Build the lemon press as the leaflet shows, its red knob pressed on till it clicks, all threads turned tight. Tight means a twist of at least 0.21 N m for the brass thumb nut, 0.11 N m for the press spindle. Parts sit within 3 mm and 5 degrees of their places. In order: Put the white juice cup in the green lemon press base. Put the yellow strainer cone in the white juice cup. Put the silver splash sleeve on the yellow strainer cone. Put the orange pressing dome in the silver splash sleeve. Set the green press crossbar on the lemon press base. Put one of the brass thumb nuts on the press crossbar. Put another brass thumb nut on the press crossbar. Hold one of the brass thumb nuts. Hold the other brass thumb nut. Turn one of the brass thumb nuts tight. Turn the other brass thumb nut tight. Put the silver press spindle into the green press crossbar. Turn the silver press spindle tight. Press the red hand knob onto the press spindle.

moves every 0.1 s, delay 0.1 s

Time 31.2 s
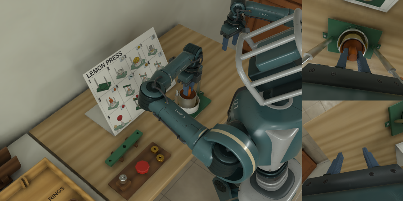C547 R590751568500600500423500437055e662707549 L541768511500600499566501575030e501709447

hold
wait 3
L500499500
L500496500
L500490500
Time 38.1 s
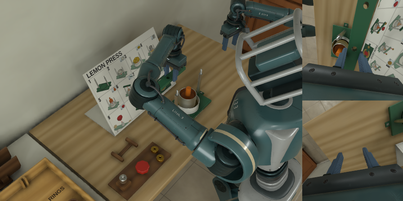C547 R590751568500600500423500437055e662707549 L523742508501600500424501565031e497694438

L524497523
L515504514500501500500
L506504506
hold
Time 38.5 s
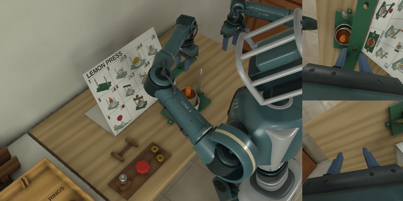C547 R590751568500600500423500437055e662707549 L534740519501600500425501566031e507693449

L500500500
hold
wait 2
L509501495
L518503491500499500500
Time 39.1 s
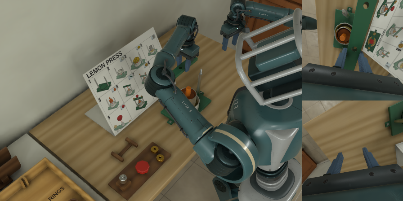C547 R590751568500600500423500437055e662707549 L534741519501600500425501566031e507694449

L521505490
L519507491
L514511494
L508513496
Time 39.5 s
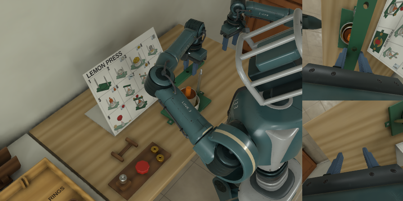C547 R590751568500600500423500437055e662707549 L542744515500600500424500565031e507693449

L503513498
L500512499
L500514500
L500517500
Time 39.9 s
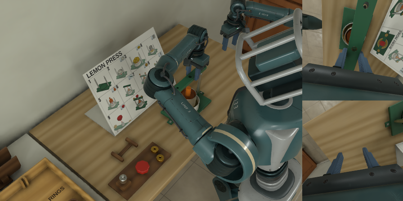C547 R590751568500600500423500437055e662707549 L544750514501600500424500565031e506696449

L500515500e500503501
L500510500
hold
L500501500
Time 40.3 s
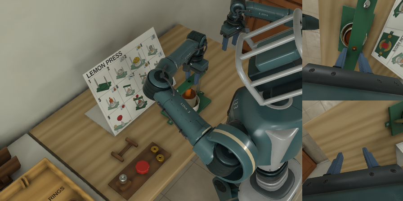C547 R590751568500600500423500437055e662707549 L544756514500600500424500565031e506698449

L500501500
hold
L500501500500499500519
hold
hold
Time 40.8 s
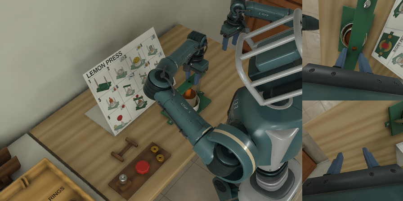C547 R590751568500600500423500437055e662707549 L544756514500600499424500565034e506698450

hold
hold
hold
L500499500
L500495500
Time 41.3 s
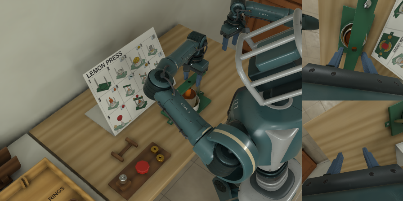C547 R590751568500600500423500437055e662707549 L544756514500600500424500565050e506698450

L500490500
L500485500
L499481499
L494482492500497500500
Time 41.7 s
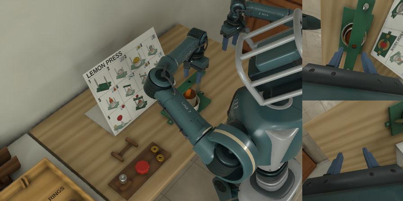C547 R590751568500600500423500437055e662707549 L544751514500600500424500565050e507696449

L488485482500492500500
L481488470500488499500
L475490462500486499497
L472495457500484500500
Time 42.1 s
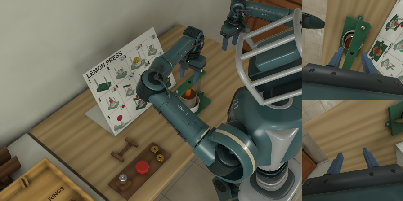C547 R590751568500600500423500437055e662707549 L538745505501600500416500554050e501692442

L473502456499484500500
L475511456499484500500
L477519457499484500500
L478526460499484500500
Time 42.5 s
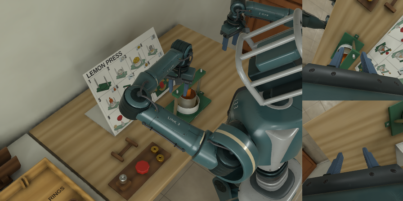C547 R590751568500600500423500437055e662707549 L526747486500600501405500532047e489691423

L479530462499484500500e484511461
L480531463499484500500e487511461
L480531463500484500500e489514460
L480531463500484500500e491516459
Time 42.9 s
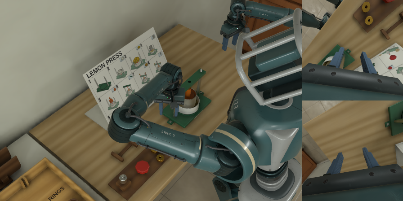C547 R590751568500600500423500437055e662707549 L517760469500600500400500508047e482696406

L480532464499484500500e494516461
L480533466499484500500
L482534469500485500500
L487530477500488500500
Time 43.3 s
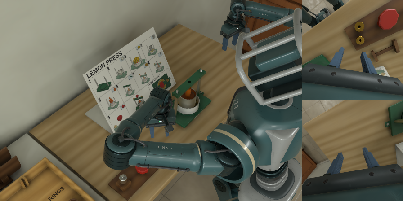C547 R590751568500600500423500437055e662707549 L509773455500600500401500486047e479704388

L493523487499491500500
L497513495
L499504499500499500500
hold
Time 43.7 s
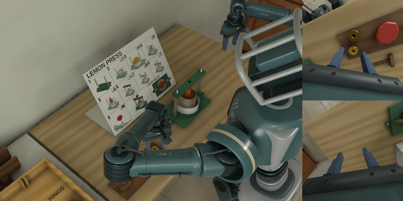C547 R590751568500600500423500437055e662707549 L506783449500600500404500473047e479709381

hold
hold
hold
L499508501500499500500
L497516502500498500500
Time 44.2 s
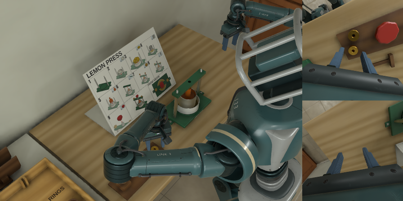C547 R590751568500600500423500437055e662707549 L506783449501600500404501473047e479709381

L498518501
L500514500500500500460
L500508500500501500460
L500503500500502500460
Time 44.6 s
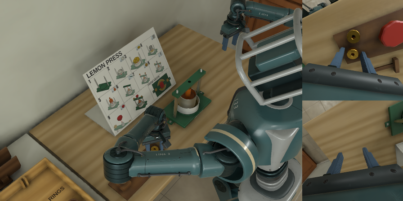C547 R590751568500600500423500437055e662707549 L505790449501600500404501471040e478712382

L500500500500501500464
hold
hold
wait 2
L500494500
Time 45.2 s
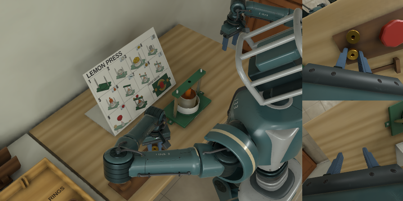C547 R590751568500600500423500437055e662707549 L505790449501600500404501473029e478713383

L500487501
L504481507500501500500e500488505
L509476513500502500500e500484514
L514470521
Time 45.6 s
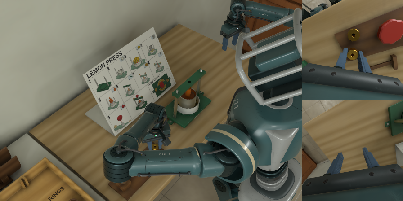C547 R590751568500600500423500437055e662707549 L505785450501600500404501473029e478710383

L518466527500502500500
L521465531500503500500
L521465531500503500500
L521465531500502500500
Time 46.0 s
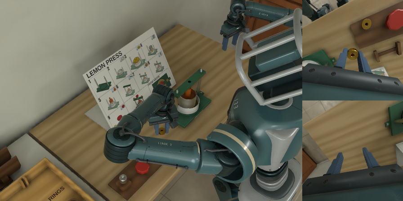C547 R590751568500600500423500437055e662707549 L513771461500600500403500477029e479702395

L521466532500502500500
L521467533500503500500
L521468534501503500500e515481534
L522471535501502500500e518482535
